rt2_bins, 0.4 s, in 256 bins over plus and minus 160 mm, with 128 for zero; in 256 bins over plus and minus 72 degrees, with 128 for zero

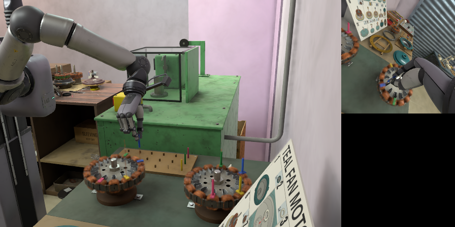R 523 -273 153, 19 -7 -98, -34 -94 1, 0, tips 13 29 104, 14 45 106, 5 37 61, -8 34 54. Base. Camera 712 -982 449, -13 94 -31, 99 13 -3

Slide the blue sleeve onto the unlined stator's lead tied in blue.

0 128 128 123 128 128 128 255 128 128 128 128 128 128 128 128 128 128 128 128 128 128 128
